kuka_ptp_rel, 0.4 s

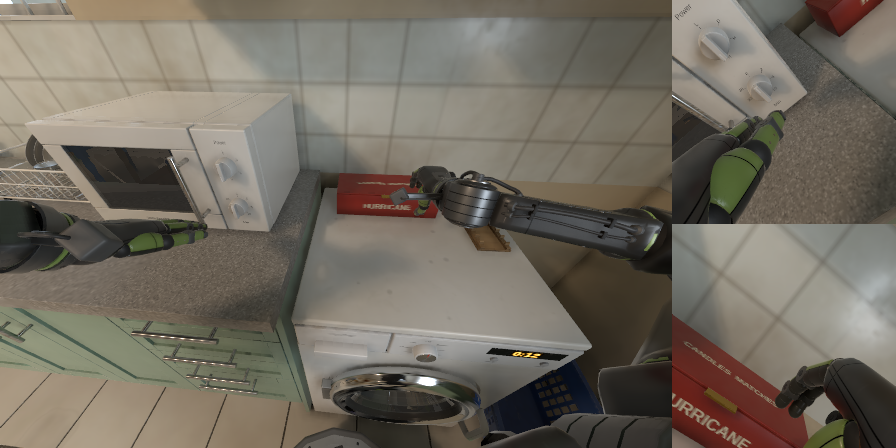R joints 103 74 -98 129 28 -75 83, 515 -340 1000, 49 -16 -86, 81 -28 52, 60, tips 15 9 124, 24 84 125, 7 84 125, -10 40 67, -21 39 59. L joints 88 60 -56 133 82 -91 51, 382 180 1020, 0 0 -100, -94 35 0, 30, tips 56 -104 74, 27 -144 97, 4 -153 102, -17 -145 98, -40 -123 86. Torso joints 330. Base. Camera 104 -22 1309, 75 -19 -64, -25 -97 0

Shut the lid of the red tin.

R: PTP_REL {A1 3.67, A2 2.08, A3 3.25, A4 0.94, A5 10.88, A6 -2.90, A7 -6.20}
R: GRIP(59.2)
L: PTP_REL {A1 -0.02, A2 -0.01, A3 -0.03, A4 -0.06, A5 -0.03, A6 0.02, A7 -0.04}
L: GRIP(29.7)
